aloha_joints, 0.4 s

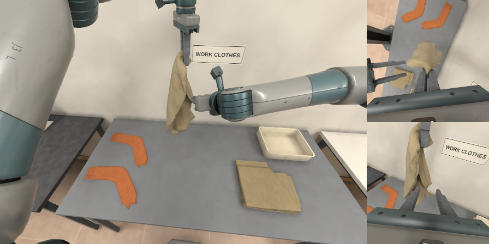R joints 98 29 -99 132 -148 78 -87, 634 -16 1306, 80 29 -53, 34 -94 0, 54. L joints 122 4 -124 50 134 -89 154, 738 59 1412, 0 0 -100, 88 47 0, 6. Torso joints 931. Base. Head 6 45. Camera 139 7 1658, 70 7 -71, 10 -100 0
[2.125, 0.067, -2.169, 0.880, 2.333, -1.553, 2.692, 0.05, 1.712, 0.515, -1.736, 2.299, -2.575, 1.368, -1.518, 0.42, 0.931, 0.000, 0.000, 0.000, 0.099, 0.780]

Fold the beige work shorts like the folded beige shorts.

[2.126, 0.066, -2.170, 0.879, 2.333, -1.555, 2.694, 0.04, 1.712, 0.515, -1.736, 2.299, -2.575, 1.368, -1.518, 0.42, 0.931, 0.000, 0.000, 0.000, 0.099, 0.781]
